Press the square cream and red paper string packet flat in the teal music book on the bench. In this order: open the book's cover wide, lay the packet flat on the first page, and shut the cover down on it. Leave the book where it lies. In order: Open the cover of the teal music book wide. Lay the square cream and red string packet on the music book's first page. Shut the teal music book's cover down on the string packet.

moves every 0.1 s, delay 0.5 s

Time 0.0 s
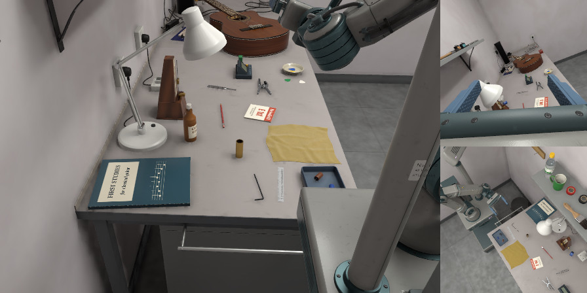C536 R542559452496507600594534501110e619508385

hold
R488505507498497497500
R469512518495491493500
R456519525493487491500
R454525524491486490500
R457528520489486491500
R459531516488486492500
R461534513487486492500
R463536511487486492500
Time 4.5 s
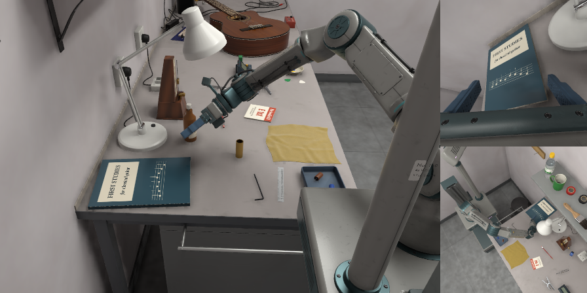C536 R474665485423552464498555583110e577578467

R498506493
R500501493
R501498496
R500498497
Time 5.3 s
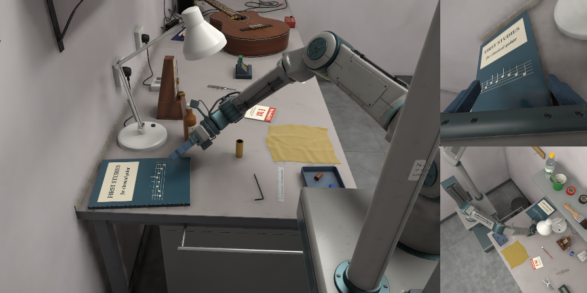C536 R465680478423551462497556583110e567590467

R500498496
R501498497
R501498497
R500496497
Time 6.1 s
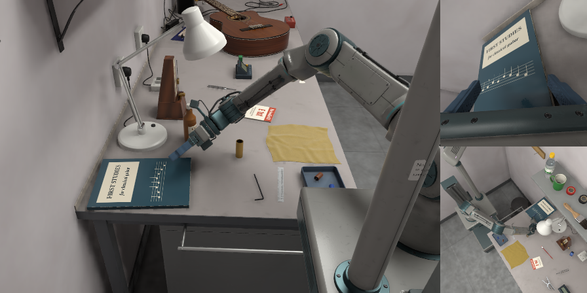C536 R465679476423551462497556583110e568589467

R504471491
R504477491
R502488495
hold
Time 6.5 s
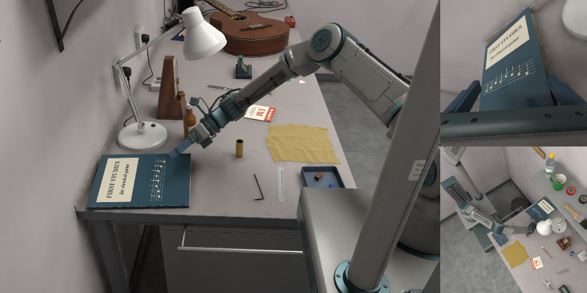C536 R466675475423551463498556583110e569586466

R500500500
hold
R501496498500501500479
R505480488e513481497
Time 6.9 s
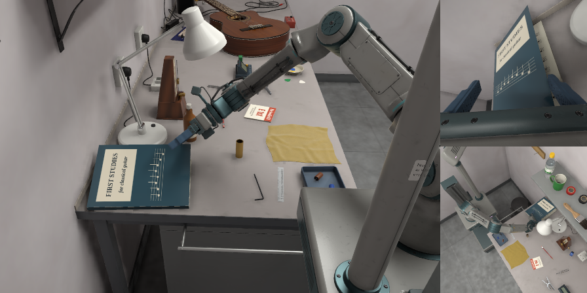C536 R467664472422551465499556583110e573575465

R509463476502500501478e521467494
R512460469506497504500e529469495
R511469466510495508485e532483500
R507479466513494510500e533499505
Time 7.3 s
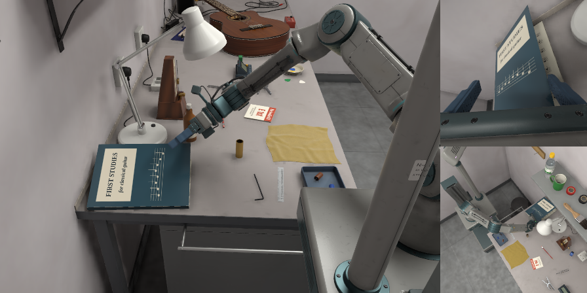C536 R467664472422551464499556583108e573575465

R503483466515493511485
R501486465516493510500
R500489465517494509493
R500491466517494508500
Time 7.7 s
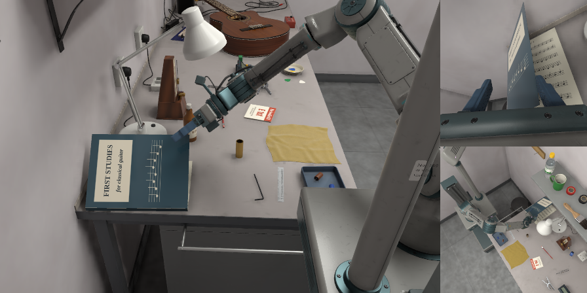C536 R471650460420550466494549587056e584563464

R500494467518493507500
R499496467518493506500
R497499465518492505503
R496504462517491504500
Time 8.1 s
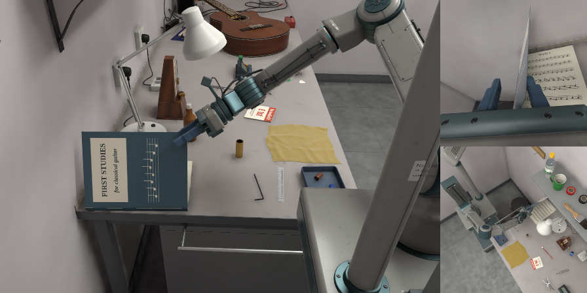C536 R472644448416545469482530594034e593567466

R495509457517489503518
R496515455516488502500
R497520456516488502517e476521502
R498527458516488501500e472524500
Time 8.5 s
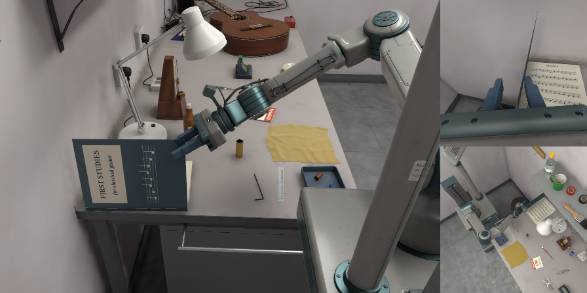C536 R471641434414544473471503596035e600579470

R497531461516488501518
R495535465516487501500
R495538471516487500520
R494541477516487500500
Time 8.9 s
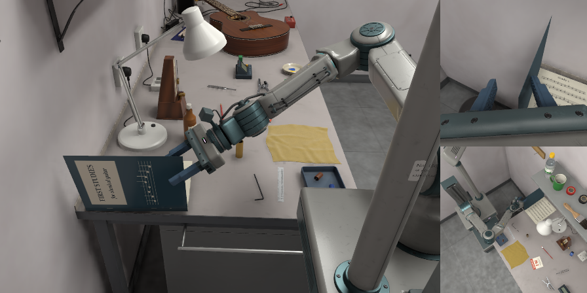C536 R470646417417547471457479588069e594586472

R494543481516488499500
R495547486514489499500
R497549490512490499500
R499546497507494499500e488530495
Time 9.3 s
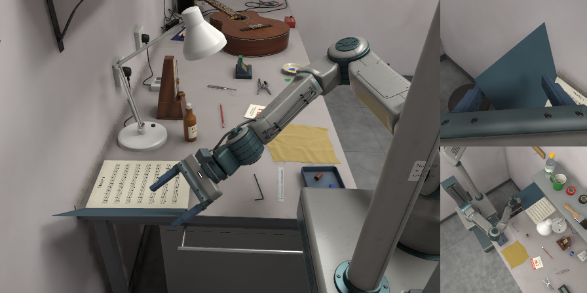C536 R468659401421552468444459572104e582595471

R500539503e500536498
R501524504e505526500
hold
R500500500
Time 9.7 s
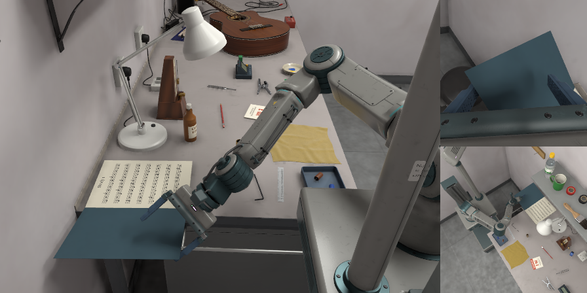C536 R466678394427560467433446551110e568600467

hold
R503498502
R517486508
R531472516500501500500
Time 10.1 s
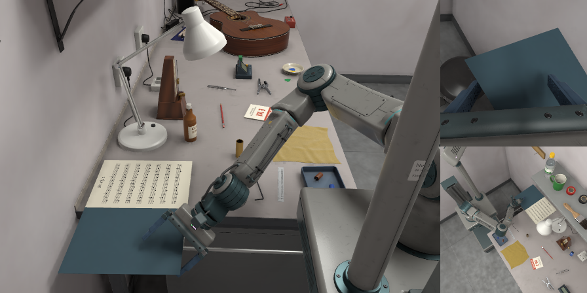C536 R466691394429562467431444546110e566612466

R534464527499506499500
R528463534498512498500
R520464540497516498500
R516466542496518497500
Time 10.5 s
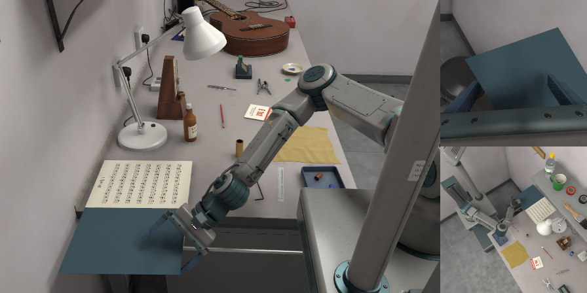C536 R467690395429562467431445546110e566612466

R514470544496519498500e536475502
R513474543496520498500e535484501
R513480544496520499500e532489500
R512485544496520500500e528493499
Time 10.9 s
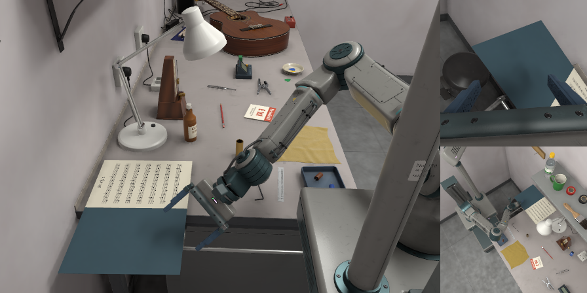C536 R479676407426562474436447555110e581599471

R511489544496520500500e526499499
R512491544496520501500
R512492544496520501500
R511494544496520501500
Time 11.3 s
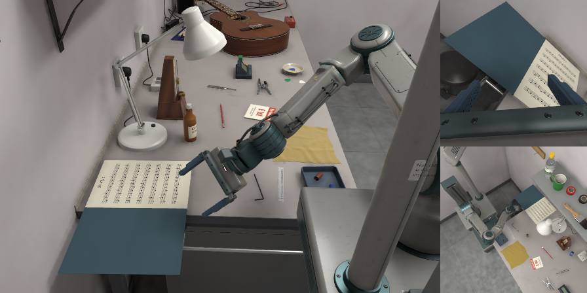C536 R485664425424564491452453574110e596588472

R511496544496520501500e518509499
R511497544497520502500
R511498544497520502500
R511499543496520502500e510510499
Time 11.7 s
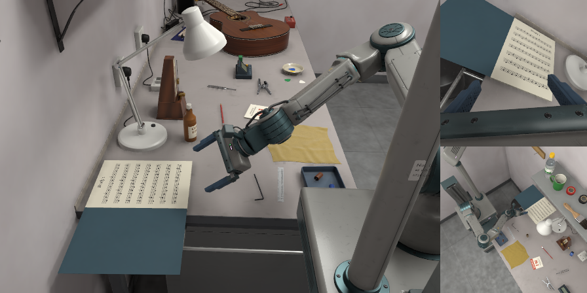C536 R490659445424564511478458588110e609587472

R511500543496520502500e511511500
R512500543496520502500e508511500
R512500543497520502500e504511500
R512502541497520503500e502512500
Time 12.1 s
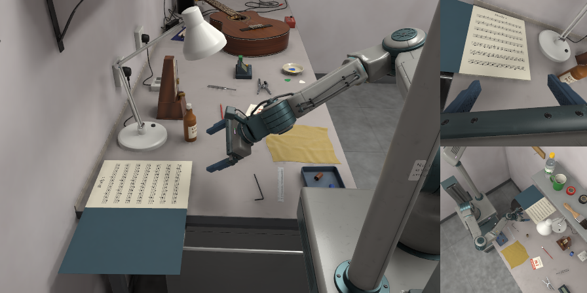C536 R494658461427563527501462593110e615590471

R513502541497519503500e503511500
R513502541498519503500e501512500
R514504540498520503500e499513501
R514506539498520503500e497514502
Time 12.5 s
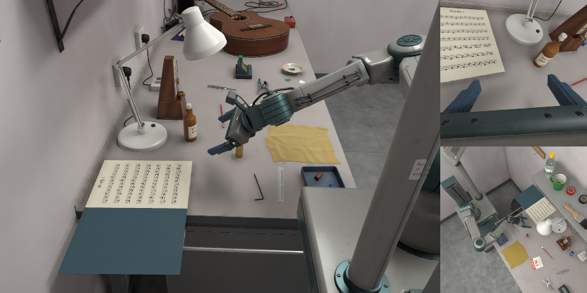C536 R499658481437564544532469590110e619595471

R515504538499520504500
R516508537499520504500e494515501
R516507537499520504500e495515500
R517508536499520504500e494517500
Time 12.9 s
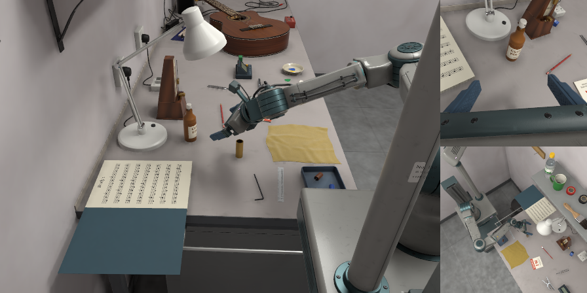C536 R503659496447563556553473580110e620598471

R518507535500520504500e494515500
R519511533500520504500e490515501
R518510533501520504500e489513501
R518510532501520504500e488507501
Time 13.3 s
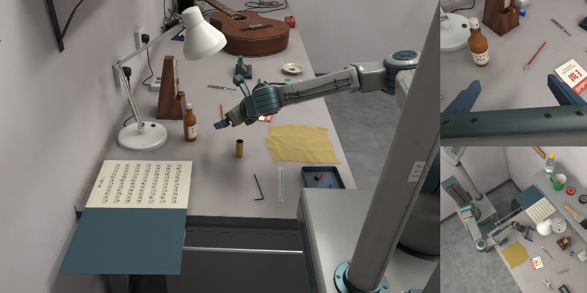C536 R509662512461563568575479562110e618604471

R519511531501520505500e485500502
R520512531502520505500e482493503
R520513530502519505500e480492503
R520513529502519504500e479490502
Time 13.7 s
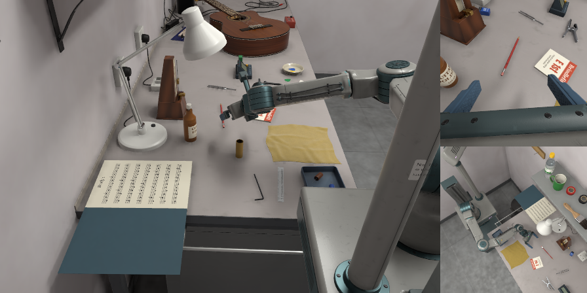C536 R517666526478562576591484539110e616610472

R521513528503520504500e474491502
R521515526503520505500e474492501
R521515526503519505500e475499500
R520513524503518504500e479508498
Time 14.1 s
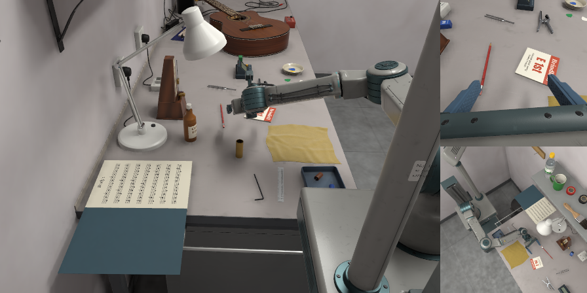C536 R525672541499559581599491508110e608610473

R512509514502512503500e485511499
R505504504e494505500
hold
hold
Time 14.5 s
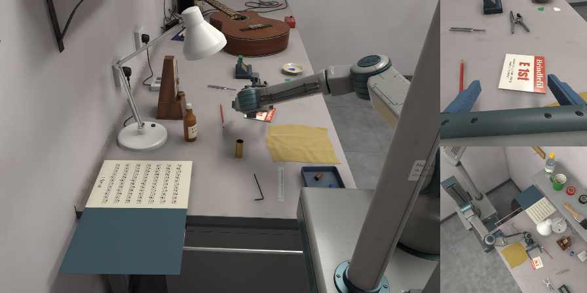C536 R533677551515557581599497483110e600608473

R502505506
R504510511
R506513513
R506512512
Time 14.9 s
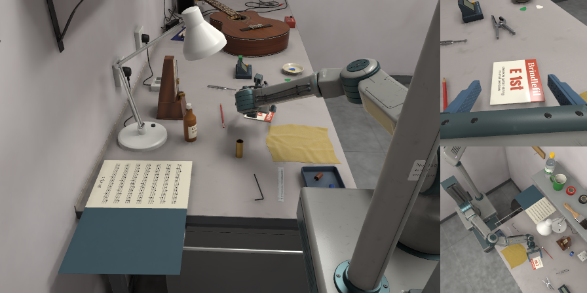C536 R537680556525556579595501470110e594610473

R505510512e492501499
R504509511e491501499
R503508509e493504499
R502509505
